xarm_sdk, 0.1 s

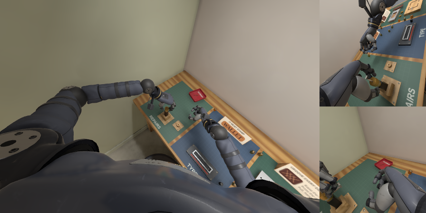R 460 -114 119, 23 69 -68, 95 -31 0, 11, tips 18 28 106, 17 65 108, 7 43 74, -10 41 66, -21 39 59. L 450 40 139, 0 0 -100, -21 98 0, 32, tips 15 -23 124, 23 -70 125, 6 -71 125, -10 -41 65, -22 -39 59. Base. Head 12 60. Camera 116 14 734, 49 10 -86, 21 -98 0
right.set_servo_cartesian([459.9, -113.6, 119.3, -179.8, -46.9, 71.7])
right.set_gripper_position(98)
right.move_thumb(17.6, 28.2, 106.4)
right.move_index(17.4, 65.3, 108.1)
right.move_middle(6.5, 43.3, 74.4)
right.move_ring(-9.8, 40.6, 65.8)
right.move_little(-21.5, 39.4, 59.2)
left.set_servo_cartesian([449.6, 40.1, 138.6, 179.9, -0.2, -168.1])
left.set_gripper_position(284)
left.move_thumb(15.1, -23.2, 124.2)
left.move_index(23.5, -69.8, 125.3)
left.move_middle(6.1, -70.6, 125.0)
left.move_ring(-9.8, -40.8, 65.4)
left.move_little(-21.8, -39.0, 58.6)
base.move(0.0, 0.0, 0.0)
head.move(11.9, 59.7)

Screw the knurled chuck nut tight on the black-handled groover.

right.set_servo_cartesian([459.8, -113.8, 119.1, -179.8, -46.9, 71.7])
right.move_thumb(16.9, 28.8, 106.2)
right.move_index(17.4, 65.2, 108.0)
right.move_middle(6.5, 43.4, 73.8)
right.move_ring(-9.8, 40.7, 66.3)
right.move_little(-20.8, 39.3, 58.6)
left.set_servo_cartesian([448.7, 39.9, 138.5, 179.8, -0.2, -146.6])
left.set_gripper_position(281)
left.move_thumb(15.3, -23.1, 124.2)
left.move_index(23.4, -70.6, 125.2)
left.move_middle(6.1, -70.7, 124.9)
left.move_ring(-9.8, -40.1, 65.5)
left.move_little(-21.6, -39.1, 59.1)
